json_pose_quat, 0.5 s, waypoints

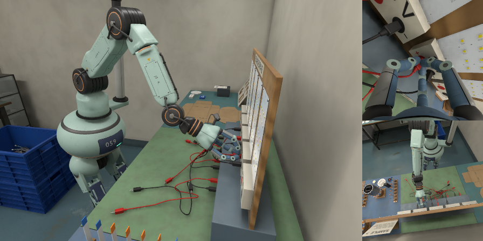R 678 50 173, 82 31 -48, 53 -73 44, 3, tips 0 -14 145, 3 1 142, -11 5 146. Base. Camera 860 -543 556, -52 75 -40, 82 57 -1
{"arm": {"position": [0.678, 0.050, 0.173], "rotation": [0.041, 0.779, 0.367, 0.508], "gripper": 0.003, "thumb": [0.000, -0.014, 0.145], "index": [0.003, 0.001, 0.142], "middle": [-0.011, 0.005, 0.146]}, "base": [0.000, 0.000, 0.000]}

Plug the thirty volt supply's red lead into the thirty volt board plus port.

{"arm": {"position": [0.676, 0.049, 0.172], "rotation": [0.042, 0.777, 0.367, 0.509], "gripper": 0.018, "thumb": [0.000, 0.010, 0.131], "index": [-0.016, -0.009, 0.125], "middle": [0.019, -0.011, 0.123]}}
